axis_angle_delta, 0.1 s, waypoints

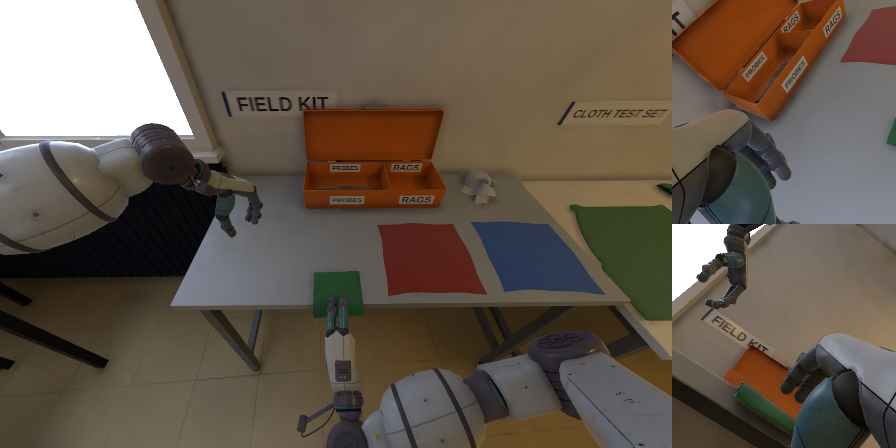R 474 -3 813, 90 0 -43, 43 2 90, 81, tips 22 8 153, 30 108 155, 6 109 155. L 650 250 993, -12 7 -99, -85 50 14, 49, tips 22 -23 153, 30 -92 155, 6 -93 155. Base. Head 0 45. Camera 196 0 1447, 71 0 -71, 0 -100 0

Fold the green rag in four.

right position: 0.7 0.0 0.2; rotation: 0.01 0.96 0.27 0.5; gripper: 7.0; thumb: 0.0 0.9 0.0; index: 0.0 -0.6 0.0; middle: 0.0 -0.4 0.0
left position: 0.0 0.0 0.0; gripper: 4.9; thumb: -0.1 -0.1 0.0; index: 0.0 0.1 0.0; middle: 0.0 0.1 0.0
base: 0.0 0.0 0.0
head: 0.2 -0.6
